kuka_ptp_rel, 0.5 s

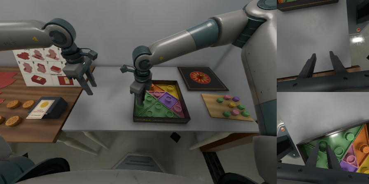R joints 110 14 -106 120 -78 71 37, 440 13 860, 0 0 -100, 90 -43 0, 27. L joints 117 57 -104 130 -73 88 -18, 450 276 931, 0 0 -100, -100 -3 0, 49. Torso joints 566. Base. Camera 133 7 1288, 66 5 -75, 7 -100 0

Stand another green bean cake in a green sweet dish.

R: PTP_REL {A1 -1.89, A2 -0.34, A3 -1.46, A4 0.22, A5 -2.74, A6 -0.97, A7 1.00}
R: GRIP(26.3)
